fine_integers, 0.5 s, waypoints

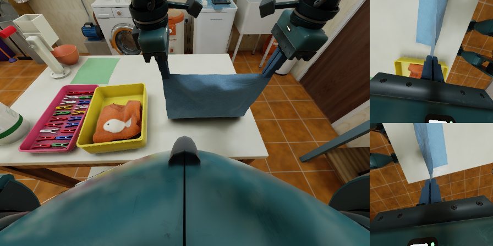R 434 -229 1127, 8 9 -99, 100 2 8, 2. L 427 52 1127, 8 -9 -99, -100 -1 -7, 2. Base. Head 0 55. Camera 102 0 1356, 57 0 -82, 0 -100 0
43355,-22949,112664,-21894,-22337,-1919,165,42684,5155,112748,22231,-22007,1793,167,0,0,0,-19,9596

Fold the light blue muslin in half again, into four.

37399,-23081,108031,-21728,-22175,-1530,0,36842,5074,107973,22055,-21773,1290,25,2,-16,-5,-29,9591
